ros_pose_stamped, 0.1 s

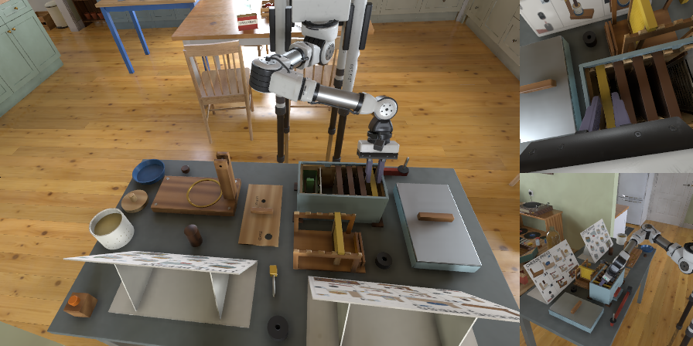R 717 185 145, 46 0 -89, 1 -100 0, 21. Base. Camera 1344 -46 848, -66 -14 -74, -13 99 -8
pose: {position: {x: 0.7167, y: 0.1851, z: 0.1451}, orientation: {x: -0.972, y: -0.004, z: -0.235, w: 0.000}}
gripper: {position: 0.0208}
base: {forward: 0.0000, left: 0.0000, turn_left: 0.000}

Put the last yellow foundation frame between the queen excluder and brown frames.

pose: {position: {x: 0.7346, y: 0.1738, z: 0.1801}, orientation: {x: -0.972, y: -0.004, z: -0.235, w: 0.000}}
gripper: {position: 0.0239}
base: {forward: 0.0001, left: -0.0002, turn_left: 0.000}
